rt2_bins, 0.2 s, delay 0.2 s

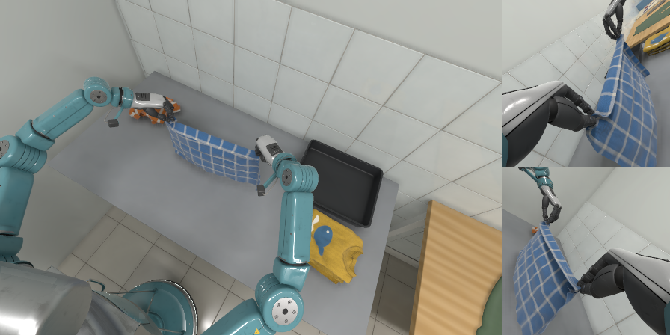R 723 -182 1073, 25 27 -93, 62 69 37, 0, tips 9 44 124, 20 49 125, 5 52 127. L 723 175 1034, 24 -24 -94, -66 67 -34, 0, tips 17 -42 125, 22 -56 127, 3 -46 124. Base. Camera 347 -290 1692, 45 16 -88, 45 -89 7

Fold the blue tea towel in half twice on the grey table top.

0 128 128 128 128 128 128 255 128 128 128 128 128 128 128 128 128 128 128 128 128 128 128 254 128 128 128 128 128 128 128 128 128 126 128 128
